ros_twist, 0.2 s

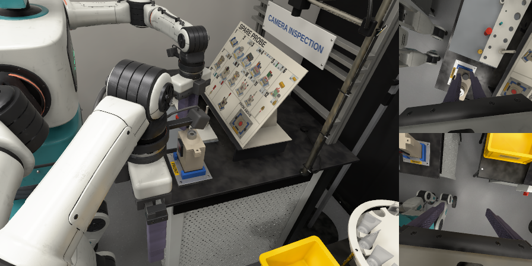R 230 -350 224, 0 0 -100, 0 -100 0, 128. L 426 -7 144, 0 0 -100, 88 48 0, 27. Base. Camera 179 -633 653, 33 70 -63, 93 -35 9

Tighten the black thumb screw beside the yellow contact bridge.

right_twist: {linear: {x: 0.000, y: 0.000, z: 0.000}, angular: {x: 0.00, y: 0.00, z: 0.00}}
right_gripper: {position: 0.128}
left_twist: {linear: {x: 0.000, y: 0.000, z: 0.000}, angular: {x: 0.00, y: 0.00, z: 2.08}}
left_gripper: {position: 0.027}
cmd_vel: {linear: {x: 0.000, y: 0.000}, angular: {z: 0.00}}
